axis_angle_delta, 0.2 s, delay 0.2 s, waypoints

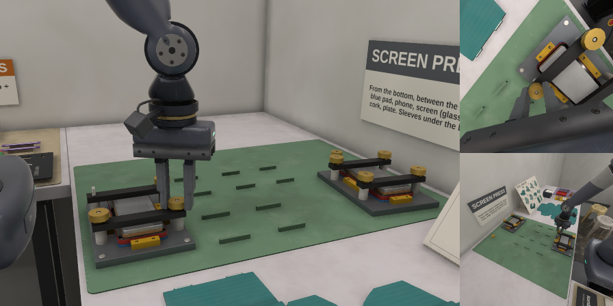R 380 -83 60, 0 0 -100, -87 50 0, 25. Base. Camera 236 -635 320, 37 88 -31, 92 -38 1

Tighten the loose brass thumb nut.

position: 0.0 -0.1 0.0; rotation: 0.00 0.01 -1.00 5.9; gripper: 1.5
base: 0.0 0.0 0.0
